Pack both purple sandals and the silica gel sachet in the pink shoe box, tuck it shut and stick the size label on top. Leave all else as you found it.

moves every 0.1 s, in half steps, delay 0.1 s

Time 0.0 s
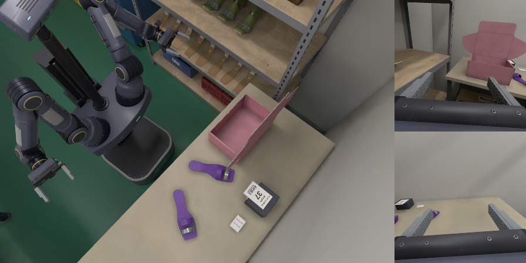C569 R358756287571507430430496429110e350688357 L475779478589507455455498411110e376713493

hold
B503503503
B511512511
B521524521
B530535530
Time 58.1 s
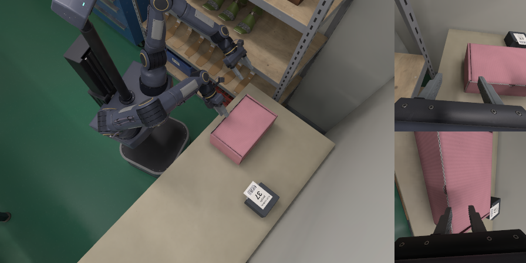C569 R524789378551574456556433452032e449714349 L554776432560559446434499425070e458692469

R505480397
R514486397
R516490396 L497498500
R519494396
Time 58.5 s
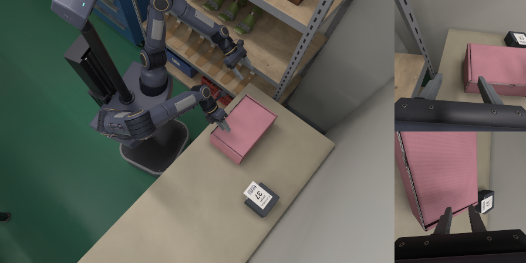C569 R527786356551574456556433451032e441712336 L554776432560559446434499425070e458692469

R522500399
R525506401
R530514402
R531522404
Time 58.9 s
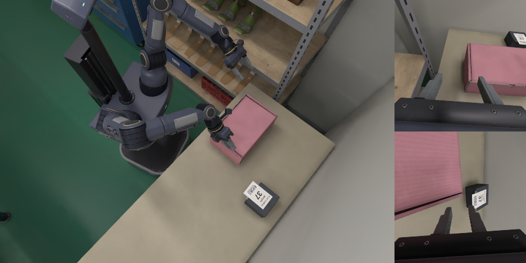C569 R533787334551574456556433451032e438715328 L554776432560559446434499425070e458692469

R534532409
R536540413
R540550418
R540556427
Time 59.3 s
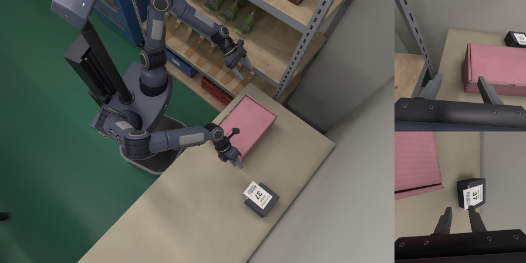C569 R541796315550574456556433451032e441723321 L554776432560559446434499425070e458692469

R539558431
R533550442
R525536458
R515520476
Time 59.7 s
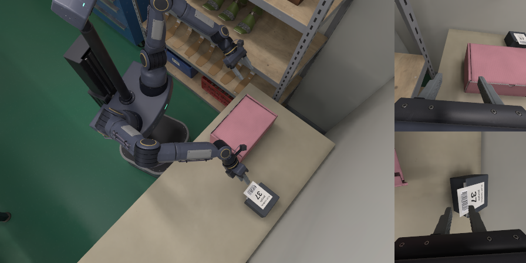C569 R549808302551574456556433451032e447734318 L554776432560559446434499425070e458692469

R506506490
hold
R497498500
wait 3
R504508495
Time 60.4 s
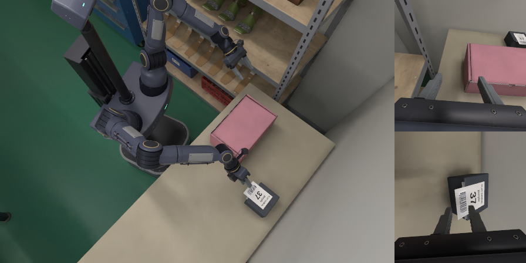C569 R550808301551574456556433451032e448735317 L554776432560559446434499425070e458692469

R509518489
R516526484
R518526481
R516522484
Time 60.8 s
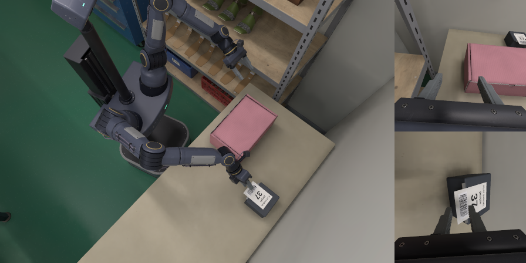C569 R553813298551574456556433451032e451740317 L554776432560559446434499425070e458692469

R512508489
R506488492
R503476497
R501472498
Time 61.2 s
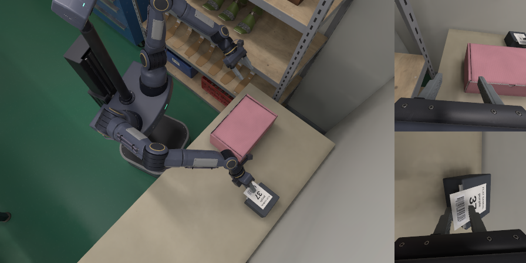C569 R555813296551574456556433451032e451742318 L554776432560559446434499425070e458692469

R501476498
hold
R498494499
hold
